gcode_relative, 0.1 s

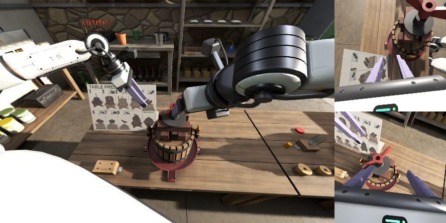R 432 72 351, 46 34 -82, 60 -80 1, 115. L 469 303 288, 23 -34 -91, -83 -56 0, 43. Base. Camera 144 34 616, 65 30 -70, 42 -91 0

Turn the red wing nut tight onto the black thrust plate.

T1 G91 G1 X10.2 Y16.2 Z-0.4 A0.0 B0.0 C0.0 S114.9
